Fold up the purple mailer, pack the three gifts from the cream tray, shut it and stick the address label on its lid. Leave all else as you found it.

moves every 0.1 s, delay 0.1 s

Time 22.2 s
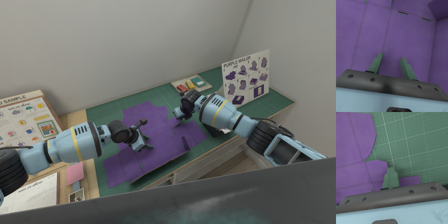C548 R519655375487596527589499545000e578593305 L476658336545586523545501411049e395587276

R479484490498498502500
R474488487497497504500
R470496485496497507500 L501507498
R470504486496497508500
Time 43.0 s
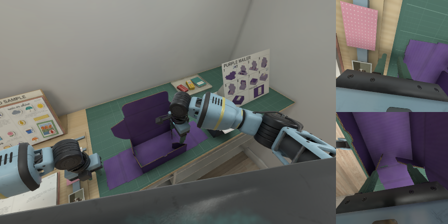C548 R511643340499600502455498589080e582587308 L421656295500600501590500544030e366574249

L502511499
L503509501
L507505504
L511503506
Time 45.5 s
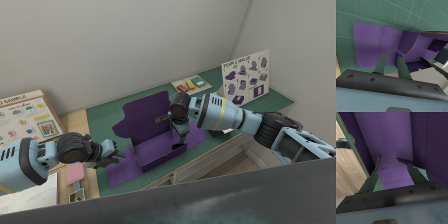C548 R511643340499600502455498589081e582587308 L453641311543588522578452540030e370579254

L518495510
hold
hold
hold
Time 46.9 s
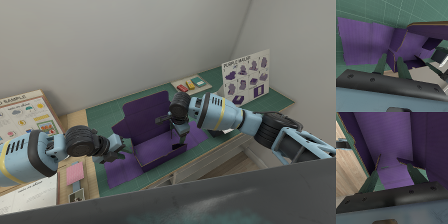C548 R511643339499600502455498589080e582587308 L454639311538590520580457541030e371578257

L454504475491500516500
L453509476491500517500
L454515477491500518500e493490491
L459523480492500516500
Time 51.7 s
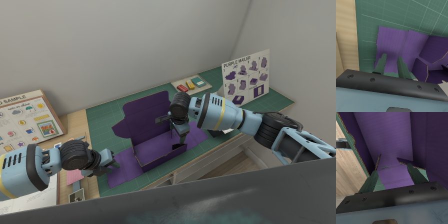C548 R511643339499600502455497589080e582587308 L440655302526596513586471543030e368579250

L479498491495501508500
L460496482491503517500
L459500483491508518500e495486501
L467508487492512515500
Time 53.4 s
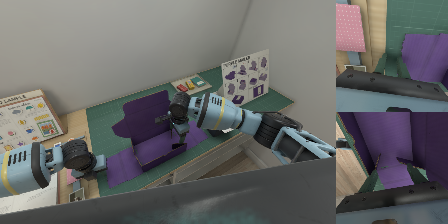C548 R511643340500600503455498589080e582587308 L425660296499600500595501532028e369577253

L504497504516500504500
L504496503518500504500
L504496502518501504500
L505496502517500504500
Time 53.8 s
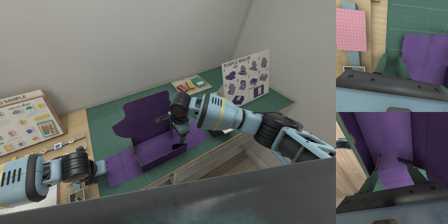C548 R511643340500600502455498589081e582587308 L425659297491597522594501533029e368579249

L505497501514496504500e503509498
L506499500510492502500
L506500499506489500500
L506500498503488497500
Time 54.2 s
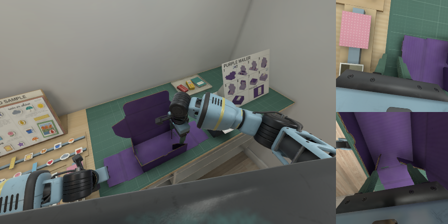C548 R511643339499600502454498589080e582587308 L426657296481589541591501542029e369584247

L505500499502490495500
L505500499502494494500
L505500500501497495500
hold
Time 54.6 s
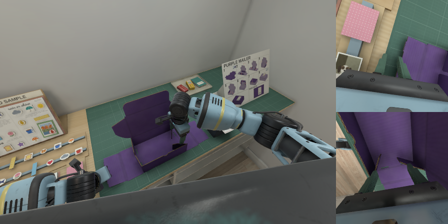C548 R511643339500600502454498589080e582587308 L426657296479589541584495553029e370585246

hold
L506497502501501492500
L509494503502502486500
L511493504500502482500
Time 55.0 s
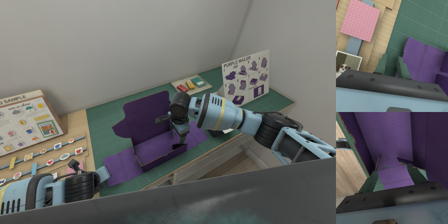C548 R511643339499600502454498589080e582587308 L426657296483589541583491554028e369584244

L514494505498504480500
L518496507495506481500e493485498
L522499510492509485500
L525502512490510488500
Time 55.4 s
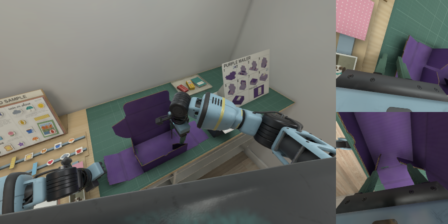C548 R512643340500600503454498589080e583587308 L430654297508592538581472552026e364577239

L526505513488510491500
L519504512488509494500
L516505512489508495500
L515503512495505495500
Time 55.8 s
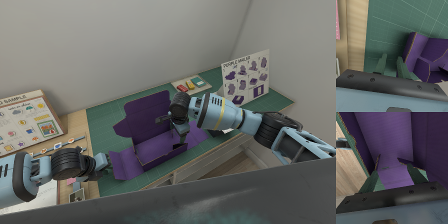C548 R512643340500600503455497589080e582587309 L438653301526594521583467544029e365575247

L515498512500502494500
L520489512503500493500
L523480513504500492500
L524476513504500492500
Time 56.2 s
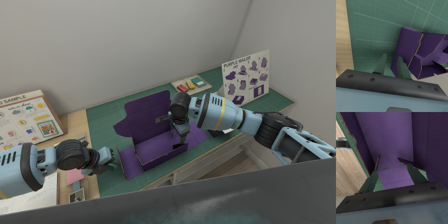C548 R512643339500600502454498589081e582587308 L444650304535592518582461541030e367576250

L527477515503500493500e507498514
L530483516e513501522
L529489516e516504524
L519495510
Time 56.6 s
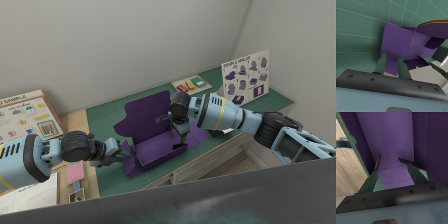C548 R512643339500600502455499589081e582587308 L455641311543588522578452539030e370576257

L506498504500500499500
hold
hold
L498500501500500500500
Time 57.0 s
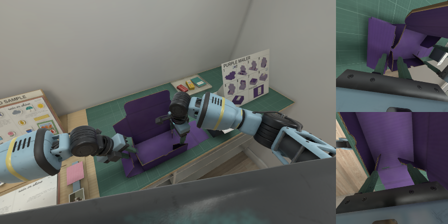C548 R512643340500600502455498589081e582587308 L460639313543588522578452539030e373576260

L487492498499501502500
L474484494498502504500
L464487488497501507500
L458497483495500509500
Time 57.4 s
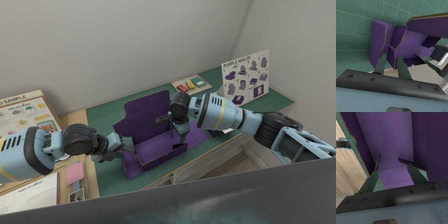C548 R511643340500600502455498589080e582587308 L454635311541589520580455539030e369573258

L458508482495500509500
L461516483496500508500
L467521485496500507500e493495486
L475520490497500506500
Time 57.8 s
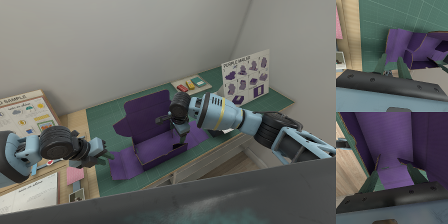C548 R511643340500600503455497589080e582587308 L437637303529595514585468541030e363568248

L486512495498500504500
L495505498
hold
hold
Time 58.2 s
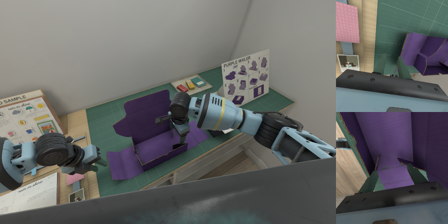C548 R511643340500600503455497589080e582587308 L430643300523597511587474542030e362567245

L493509498497500505511
L489518495495499510500
L494525498494499511500
L504529502495500510500
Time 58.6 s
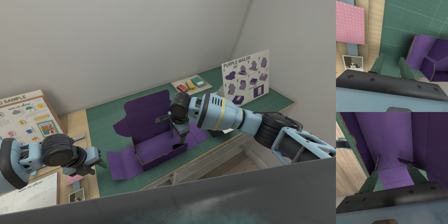C548 R512643340500600503455497589080e582587308 L428649299512599506589487544041e365570250

L513528507496500508500
L520523510497500506500
L522514512498500504500
L521507510498500504500
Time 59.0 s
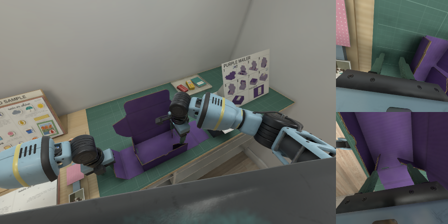C548 R511643340500600503455497589080e582587308 L434659302503600501590497544041e372577258

L516503508
L510502506e509501511
L505501504
hold
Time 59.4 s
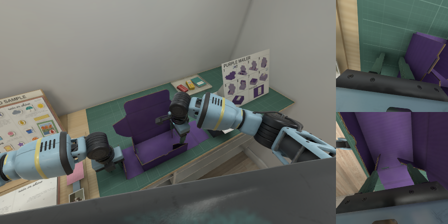C548 R512643340500600503455497589080e582587308 L440660304499600500590501544040e378580266

hold
L503496503503500494500
L504491504506500488500
L506488505507500485500
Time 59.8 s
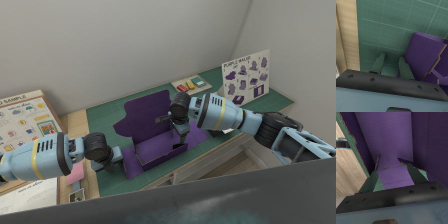C548 R512643340500600503455498589081e582587308 L440659304505600502590495544039e377579265

L508487506508501484500
L513486508509501483500
L517484510509500482500
L522485512508500482500
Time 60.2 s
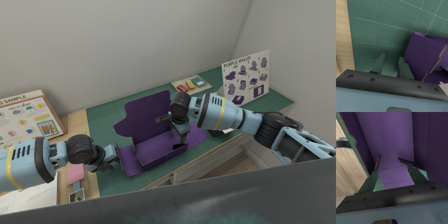C548 R512643340500600502455498589081e582587308 L443653306527595513586470542038e371577256

L525488513508500484500
L524492513507500487500
L522493511506500489500e503504502
L518491510505500490500
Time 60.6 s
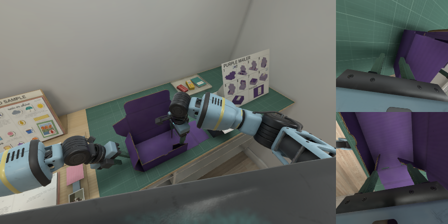C548 R511643339500600502455498589080e582587308 L454647311548584524575446537041e370579253

L514487508504501491500
L513487507
L512490507501500498500
L508496505
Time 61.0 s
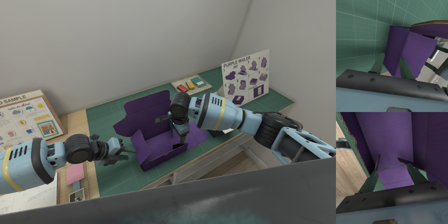C548 R511643340500600503455498589080e582587308 L460642315555579527571438534041e371579255

hold
hold
hold
R497511499501501502495 L505499504500500506511
